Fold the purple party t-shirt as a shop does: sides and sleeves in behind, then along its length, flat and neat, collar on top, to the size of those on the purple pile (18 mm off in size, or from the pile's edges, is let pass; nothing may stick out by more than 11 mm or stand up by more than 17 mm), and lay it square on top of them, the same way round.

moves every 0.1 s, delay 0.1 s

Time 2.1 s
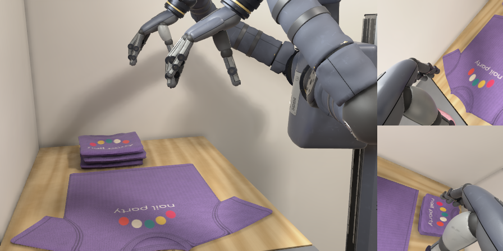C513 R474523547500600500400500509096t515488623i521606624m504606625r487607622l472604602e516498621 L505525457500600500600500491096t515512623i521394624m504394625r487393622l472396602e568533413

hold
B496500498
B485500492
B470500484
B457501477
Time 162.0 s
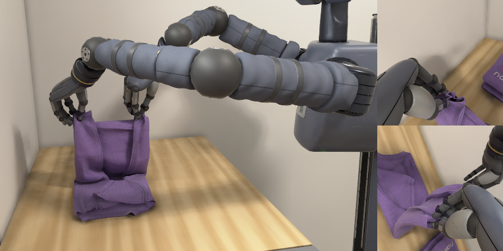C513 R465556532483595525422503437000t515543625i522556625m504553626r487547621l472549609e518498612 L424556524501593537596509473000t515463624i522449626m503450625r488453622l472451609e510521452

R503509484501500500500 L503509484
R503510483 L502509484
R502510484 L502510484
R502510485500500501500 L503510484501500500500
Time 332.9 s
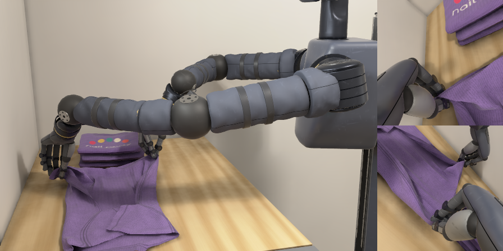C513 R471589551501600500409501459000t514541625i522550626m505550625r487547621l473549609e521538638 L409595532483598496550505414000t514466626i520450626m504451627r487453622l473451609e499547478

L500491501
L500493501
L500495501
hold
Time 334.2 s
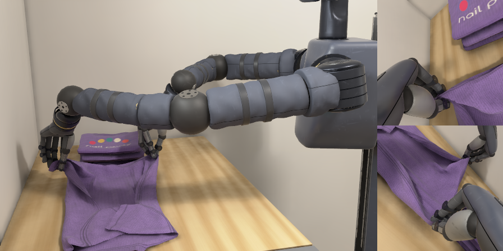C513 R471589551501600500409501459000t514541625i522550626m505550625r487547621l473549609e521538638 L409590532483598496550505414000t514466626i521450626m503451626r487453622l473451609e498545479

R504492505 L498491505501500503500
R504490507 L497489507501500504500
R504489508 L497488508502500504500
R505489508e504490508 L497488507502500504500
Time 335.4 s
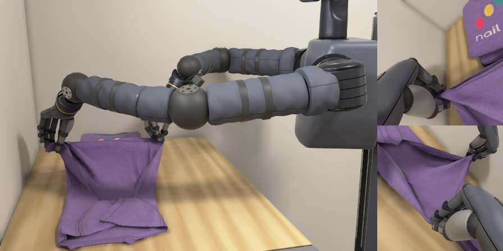C513 R475580558500600500408500460000t514541625i522550626m505550625r487547621l473549609e525532645 L406579539472596501549515414000t514466626i521450626m503451626r487453622l473451609e498542478

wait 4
L500500499
R500499499 L500500498 B500500499
R500499498500499500500 L500500498 B500500497
R500500498 L500499498 B500500494
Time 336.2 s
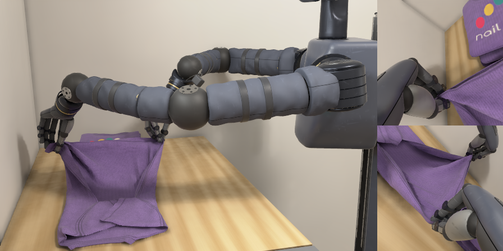C513 R475580558500600500408500460000t514541625i522550626m505550625r487547621l473549609e525532645 L406580539472596501549515414000t514466626i521450626m503451626r487453622l473451609e498542478

R500500498 L500499497500499500500 B500500492
R500500497 L500499495 B500500491
R499500495500499500500 L500500491500499500500 B500500490
R499500492500498500500 L500500487500498500500 B500500488
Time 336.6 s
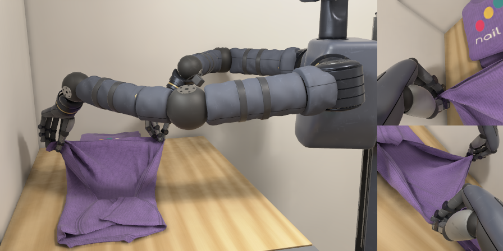C513 R476579559500600500408500461000t514541625i522550626m505550625r487547621l473549609e526532646 L406579541472596501548515413000t514466626i521450626m503451626r487453622l473451609e497542479

R499500491500498500500 L500500486500498500500 B500500487
R499499490500498501500 L501500485500498500500e502498485 B500500485
R499499489500497501500 L500500483500497500500 B500500484
R499500488500497500500 L500499481500497500500 B500500482
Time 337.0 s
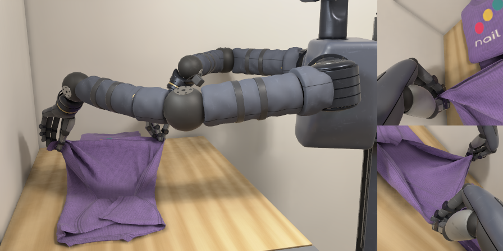C513 R476580561500600500408500462000t514541625i522550626m505550625r487547621l473549609e528532646 L406580543472596502547515413000t514466626i521450626m503451626r487453622l473451609e495543478

R498500486500497500500 L500500479500497500500 B500500482
R498500485500497500500 L500500477500497500500 B500500481
R498500484500496500500 L500500475500496500500 B500500479
R498500483500496500500 L500500474500496500500 B500500478
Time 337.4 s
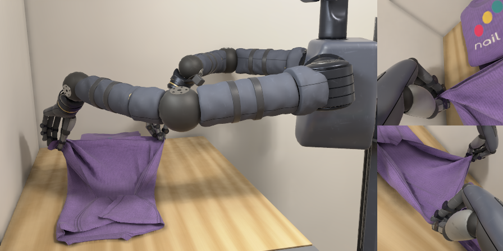C513 R476579562500600500407500462000t514541625i522550626m505550625r487547621l473549609e531532646 L406579545471596502546516413000t514466626i521450626m503451626r487453622l473451609e493543476

R498500483500496500500 L500500474500496500500 B500500478
R498500482500496500500e492498487 L500500472500496499500 B500500477
R498500481500496500500 L500500470500496499500 B500500476
R497500480500496500500 L500499470500496500500 B500500476
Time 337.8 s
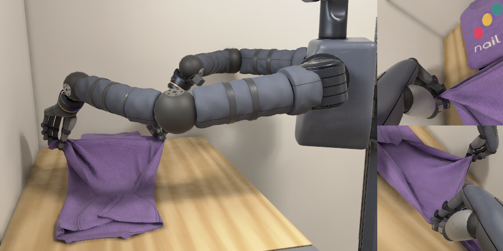C513 R476580563500600500407500463000t514541625i522550626m505550625r487547621l473549609e535532645 L406580547472596502546515412000t514466626i521450626m503451626r487453622l473451609e491543475

R497500479500496500500 L500500469499496500500 B500500476
R497499479500495500500 L499500468499495500500 B500500476
R497500479500495500500 L499500467500495500500e507496475 B500500475
R497500479500495500500e492499486 L500499467500495500500 B500500475
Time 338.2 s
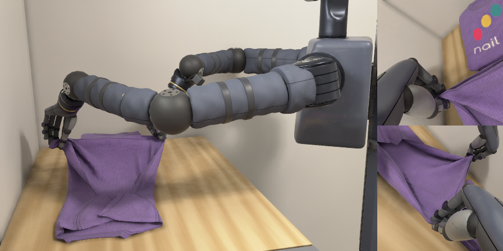C513 R476579564500600501407500463000t514541625i522550626m505550625r487547621l473549609e538532643 L406580548472596502545515412000t514466626i521450626m503451626r487453622l473451609e488543473

R497499479500496500500e492498486 L500499468500495500500 B500500475
R497499479500496501500 L500500468500495500500 B500500476
R497501479500495500500 L499501467500495500500 B500500477
R497500479499495500500 L499500467500496500500 B500500477
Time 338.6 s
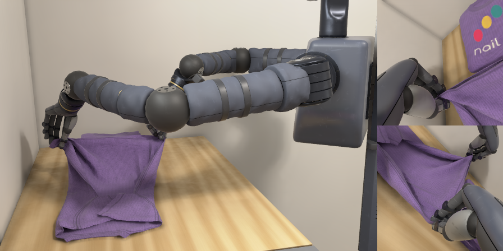C513 R476579564500600501407500464000t514541625i522550626m505550625r487547621l473549609e542532641 L406579548472596502545515412000t514466626i521450626m503451626r487453622l473451609e487542471

R497500479499495500500 L499499468500496500500 B500500478
R498500480500496500500 L500499470500496500500 B500500478
R498499481500496501500 L500500471500496500500 B500500479
R497499482500496501500 L500500471500495499500 B500500480
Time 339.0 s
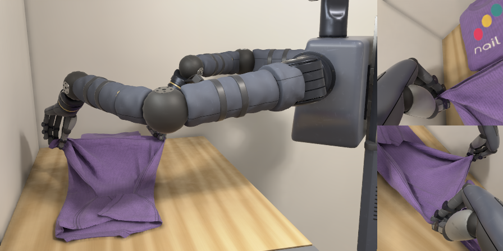C513 R476580563501600500407500463000t514541625i522550626m505550625r487547621l473549609e545533639 L406579548471596502545516412000t514466626i521450626m503451626r487453622l473451609e486542469

R497500482500496500500e493497487 L499500472500495500500 B500500482
R498500482500496500500 L499500473500496500500 B500500483
R498499484500496500500 L500500475500497500500 B500500483
R498500485500497500500 L500499477500497500500 B500500485
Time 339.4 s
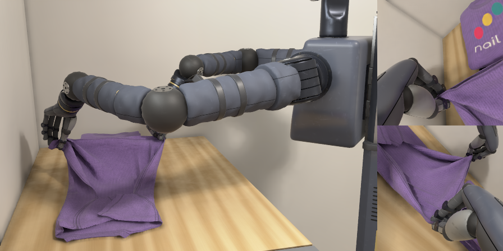C513 R476579563500600500407500463000t514541625i522550626m505550625r487547621l473549609e547533637 L406580547472596502546516412000t514466626i521450626m503451626r487453622l473451609e485541468

R498500486500497500500 L500499479500497500500 B500500486
R498500487500497500500 L500500479500497500500 B500500488
R498500488500497500500 L500500481499497500500 B500500490
R499500489 L500500483499497500500 B500500492
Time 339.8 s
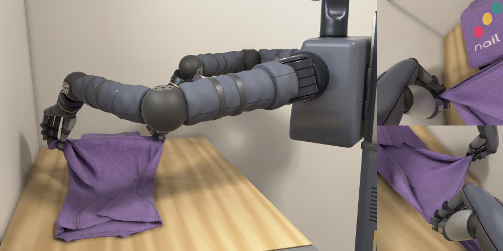C513 R476580562500600500407500462000t514541625i522550626m505550625r487547621l473549609e549533635 L406580546471596502546516412000t514466626i521450626m503451626r487453622l473451609e485540467

R499499491500498500500 L500500486 B500500493
R499499493 L500500488500499499500 B500500494
R500500494500499500500 L500500491500499499500 B500500496
R500500495500499500500 L500500492500498500500
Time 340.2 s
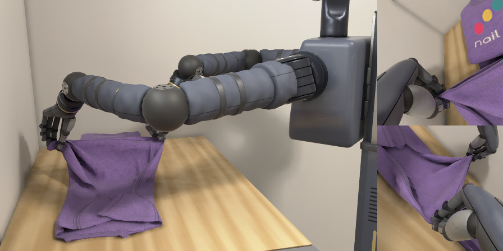C513 R476579561500600500408500462000t514541625i522550626m505550625r487547621l473549609e549533633 L406580543472596501546515413000t514466626i521450626m503451626r487453622l473451609e486540466

R500500496 L500499493
R500499496500499501500 L500499495
R500500497 L500499497
R500500499
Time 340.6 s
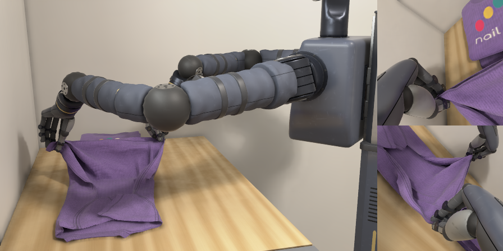C513 R476579559500600500408500461000t514541625i522550626m505550625r487547621l473549609e549533632 L406579541472596501548515413000t514466626i521450626m503451626r487453622l473451609e487539464

hold
hold
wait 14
R500500503 L500500503
R499500506 L499500506
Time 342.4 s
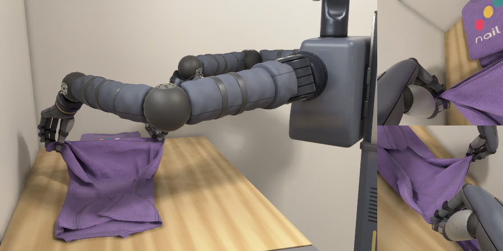C513 R475579559500600500408500460000t514541625i522550626m505550625r487547621l473549609e549534631 L406579541472596501548515413000t514466626i521450626m503451626r487453622l473451609e487539464

R499500510 L498499510501500501500
R498499514 L497499514
R498499517 L496499516501499501500
R497499519500501500500 L496499518502499502500
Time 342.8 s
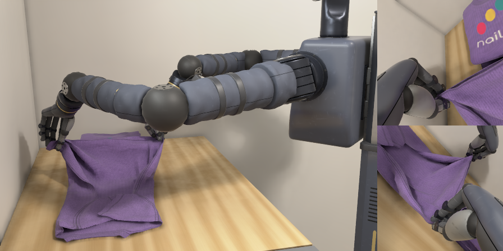C513 R475579563500600500408500460000t514541625i522550626m505550625r487547621l473549609e550534634 L405579544471596502548516413000t514466626i521450626m503451626r487453622l473451609e485540466

R497500520 L496500519
R497500520 L496500519501500501500
R497500520 L495499519501500502500
R497500520 L495499519502500502500
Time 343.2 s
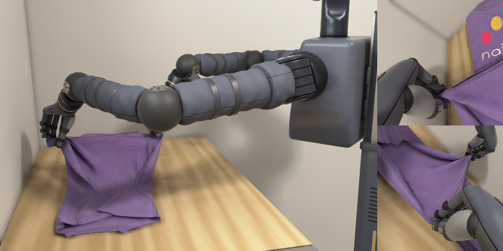C513 R473579570500600500408500461000t514541625i522550626m505550625r487547621l473549609e552535638 L403579551470595504548519414000t514466626i521450626m503451626r487453622l473451609e483541472

R497499519500501500500 L496500519
R497499519 L496500519501499501500
R497500519 L497500519502499502500
R497500520 L496500519
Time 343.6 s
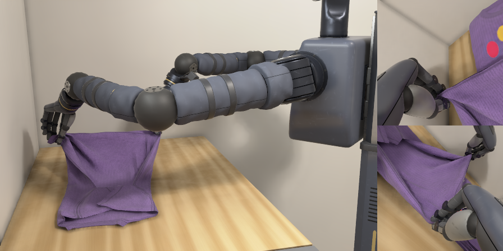C513 R472579580500600500408500462000t514541625i522550626m505550625r487547621l473549609e555535642 L401579561468594505548521415000t514466626i521450626m503451626r487453622l473451609e480543478

R497499520 L496500518501500501500
R497500519 L496499519501500502500
R497501519500501499500e503498505 L496500519502499502500
R497500520e503497505 L496500519
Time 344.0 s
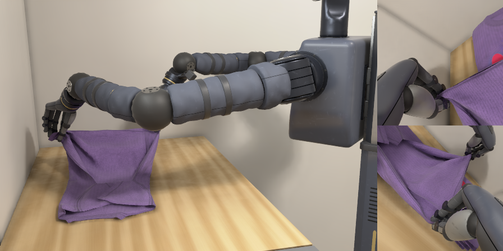C513 R470579588500600500408500462000t514541625i522550626m505550625r487547621l473549609e557536645 L399579569465594507548524416000t514466626i521450626m503451626r487453622l473451609e478544485

R497500519501501500500 L496501519502500501500
R497501519 L497501519502500502500
R497503520 L497503518
R496503519501501500500 L496503519501500502500
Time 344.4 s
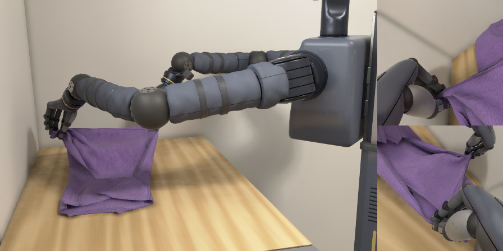C513 R469580596500600501407501463000t514541625i522550626m505550625r487547621l473549609e559536648 L397580577464593510548527416000t514466626i521450626m503451626r487453622l473451609e476545491

R496504519 L496503519501500502500
R497504519501501501500 L496504519502499502500
R497504519 L496504519
R496503519 L497504519501500501500
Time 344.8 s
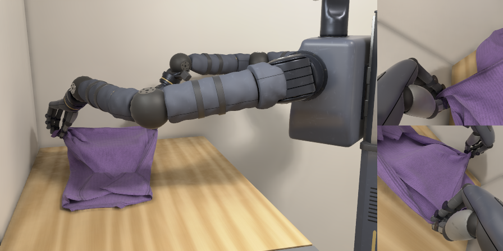C513 R467581604500600502407500464000t514541625i522550626m505550625r487547621l473549609e560537649 L395581585461592511547530417000t514466626i521450626m503451626r487453622l473451609e475546499

R496504519501501500500 L497504519502500502500
R497505518 L497504518
R497505516 L497505516501500501500
R497503515 L498503514501500501500
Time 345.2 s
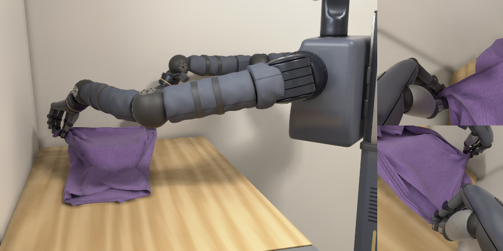C513 R465583613499600503406500465000t514541625i522550626m505550625r487547621l473549609e561539651 L394583594460591513547533418000t514466626i521450626m503451626r487453622l473451609e475548507

R498503511501501500500 L498502510e500498510
R499502507 L499502506501500501500
L499501503
hold
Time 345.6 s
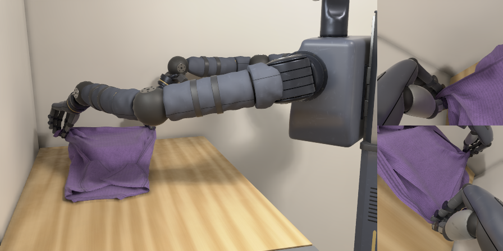C513 R464584617499600503406501466000t514541625i522550626m505550625r487547621l473549609e562539651 L393584598459590514547534418000t514466626i521450626m503451626r487453622l473451609e475548511

hold
hold
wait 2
R500498502500500501500 L501498500
R500496503 L502496500
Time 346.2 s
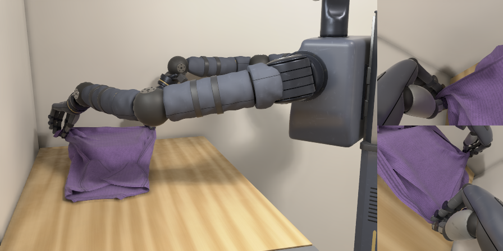C513 R464584617499600504406501466000t514541625i522550626m505550625r487547621l473549609e562539651 L393585599458590514546535418000t514466626i521450626m503451626r487453622l473451609e475548512

R499493504501501502500 L504494500
R499491504502502504500 L506494501501500499500
R498490505502502505500e505492506 L507493501
R496490505502501505500 L507493501501500499500
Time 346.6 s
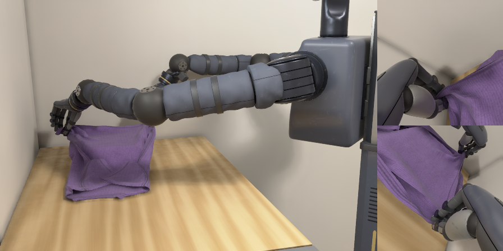C513 R463581619495600505406497467000t514541625i522550626m505550625r487547621l473549609e563538652 L395582599459590515547535419000t514466626i521450626m503451626r487453622l473451609e475547510

R494490503502501504500 L508494501
R493492500502501504500 L509495501501500499500
R491493499502501505500 L510495502
R490493499502501505500 L510495502
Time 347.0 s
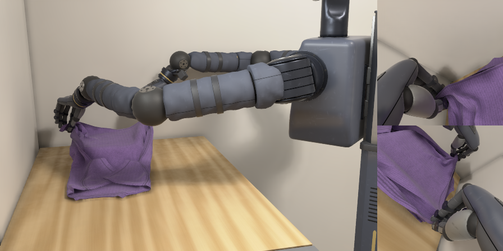C513 R460578620489599509405492468000t514541625i522550626m505550625r487547621l473549609e563536653 L398580599460590516547535419000t514466626i521450626m503451626r487453622l473451609e475547508

R488493499502502505500 L510495503
R488494499502501504500 L510496504501500499500
R487495498502501504500 L510497504
R487496498502501505500 L510498503
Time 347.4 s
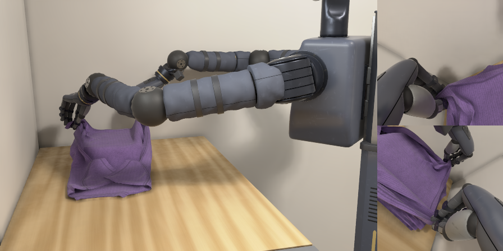C513 R455575620482598511406487470000t514541625i522550626m505550625r487547621l473549609e561535650 L402578601461590517548536420000t514466626i521450626m503451626r487453622l473451609e475547506

R488498498502501505500 L510499503501501499500
R489500499502501505500 L510499504
R489502499502501505500 L509501504501500499500
R488504499501501504500 L509502504501500499500
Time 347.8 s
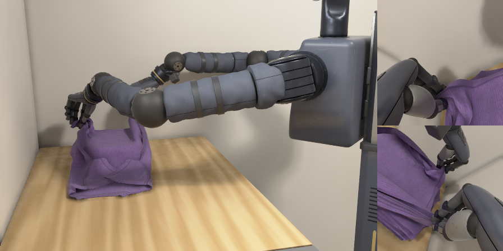C513 R449574619475596514406481471000t514541625i522550626m505550625r487547621l473549609e559535648 L407577602462591519547536420000t514466626i521450626m503451626r487453622l473451609e475547504

R488505499501501504500 L509503503502500499500
R489506498501501505500 L510504503
R489508498501501505500 L509505503501501499500
R490508500501501504500 L508505504501501499500
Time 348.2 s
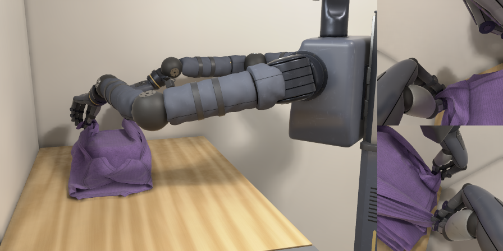C513 R444577619470594516407475472000t514541625i522550626m505550625r487547621l473549609e557538644 L411579604463591520548537420000t514466626i521450626m503451626r487453622l473451609e475549503

R490508499502501504500 L507505504502500499500
R491508499502500504500 L507506504502500499500
R493510499501500504500 L506506504501501499500
R493510500501500503500 L506507504501501499500
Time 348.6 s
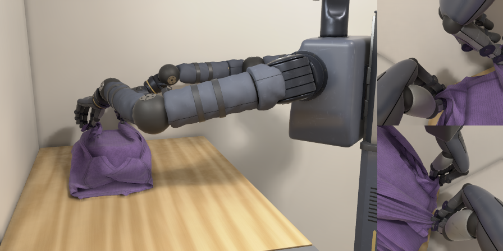C513 R439580618465592518409470472000t514541625i522550626m505550625r487547621l473549609e555540641 L413582605465591523548538421000t514466626i521450626m503451626r487453622l473451609e476550503

R494510499501499502500 L505507503501500499500e500500499
R496509499501499502500 L503506502501500499500
R497507500501500502500 L502504501
R498505501 L502504502500501499500t503478492i498512495
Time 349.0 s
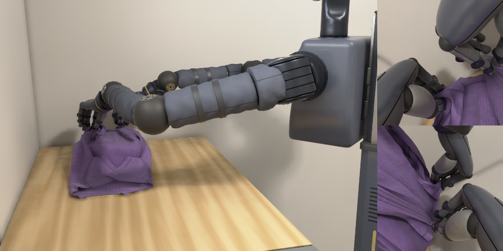C513 R437584618461590519410468470000t514541625i522550626m505550625r487547621l473549609e554543639 L415584606466591524548539421000t514465625i521450626m503451626r487453622l473451609e476551503

Lt503475491i498514494m501508496
R498504501500500500500 L500504501500500499500t504472489i498516493m502509495
Lt505469487i499518492m502510495
Lt505466485i497519491m501511494
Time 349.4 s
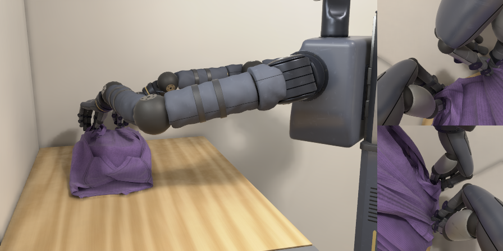C513 R437584618460590520410467470000t514541625i522550626m505550625r487547621l473549609e554544639 L416584607466591525547539421000t515465625i523450626m504450627r487453622l473451609e476551503

Lt504463482i495520490m500513493
hold
hold
hold
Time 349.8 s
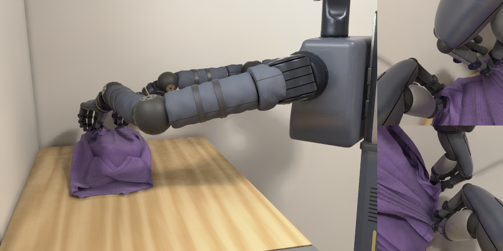C513 R437584618460590520410467470000t514541625i522550626m505550625r487547621l473549609e554544639 L416584607467591525547539421000t515463625i521449626m506451627r487453622l473451609e476551503

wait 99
R499504500
hold
hold
hold
hold
R501502500499500499500 L496501500
R504500500498500497500 L494499498499500500500
R507498499498499495500e500492504 L491497497499499501500t504468485i498520491m498511494
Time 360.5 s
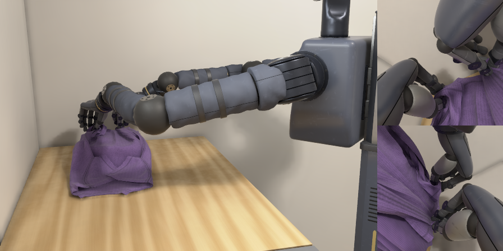C513 R437584618461590520410467470000t514541625i522550626m505550625r487547621l473549609e554544639 L416584607467591525548539421000t514463625i521449626m507450627r487453622l473451609e476551503

R510495498498499494500 L489494495498499502500t503475490i498515493m498509495
R513492497497499493500 L488493494t503482494i499512495m500507496
R515492497496499492500 L486494493498500501500
R515494496496499492500 L486495493497500502500i501513495
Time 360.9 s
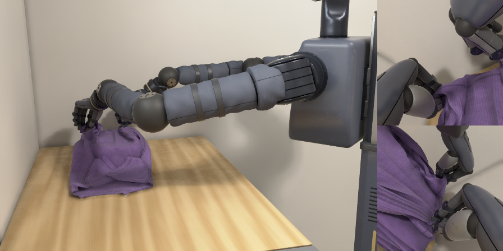C513 R441582617468593516408474470000t514541625i522550626m505550625r487547621l473549609e555541641 L411582605465591522548537420000t513463625i519448626m503451626r487453622l473451609e475549503

R515496497497499492500 L487497494497499502500
R515498497497499492500 L487499493498499502500
R515499497497499493500m500491495 L488500493
R515501496497498494500 L488502493499500501500
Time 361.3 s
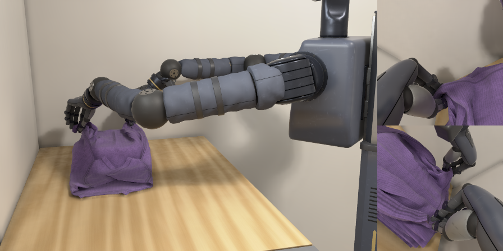C513 R447581616478597512406482470000t514541625i522550626m505550625r487547621l473549609e556539644 L406581602463591519547536420000t514464625i521448626m504451627r487453622l473451609e475548505

R515503497498498495500 L489503494498499501500
R515505497498498495500 L489505494498499501500
R515506497497498495500 L490507494498500501500
R514507498497498495500 L492508494499500501500
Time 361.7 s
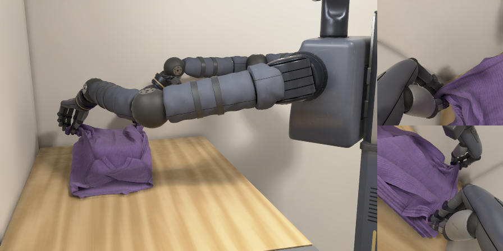C513 R455582614487599507406490468000t514541625i522550626m503550625r487547621l473549609e558539647 L400582599462591516547534419000t514464625i521449626m504451627r487453622l473451609e475548506

R511506497498499496500 L493507496499500501500
R508505498499499497500 L495505497
R506504499499499498500 L497504498
Re501496502
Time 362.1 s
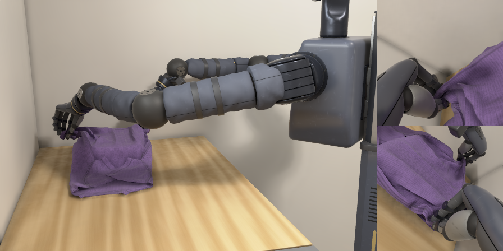C513 R460584613493600504406495466000t514541625i522550626m503550625r487547621l473549609e560540649 L397585597461591515547534418000t514464625i521449626m504451627r487453622l473451609e475548507

R501500500500500499500
hold
hold
hold
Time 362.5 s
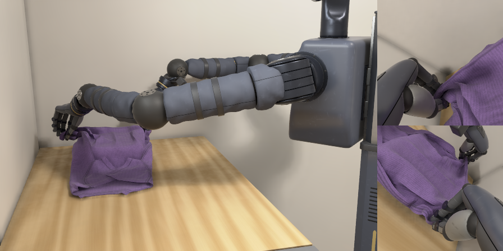C513 R461585613494600504406496465000t514541625i522550626m503550625r487547621l473549609e560539649 L396586596461591515547534418000t514464625i521449626m504451627r487453622l473451609e475549507

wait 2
Lt502490496i500505498m500500498r500494500l498494501
Lt501504499i500490500m500491498r499485501l497483501
Lt501515500i500482501m500481500r499477500l499476500
Lt501517500i500480499m500483500r501484500l501485499
Lt500512500m500487500r501492499l501493499
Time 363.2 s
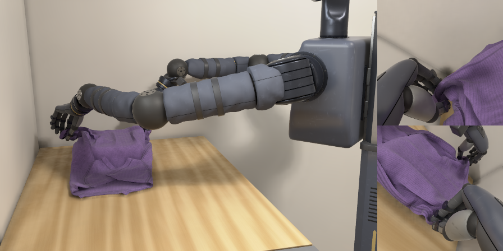C513 R461585613494600504406496465000t514541625i522550626m503550625r487547621l473549609e560539649 L396586596461591515547534418021t515472625i521436626m504437626r486434622l471431610e475549507

Lt500504500m500493500r501495499l501495499
Lm500496500
Lr500497500
hold
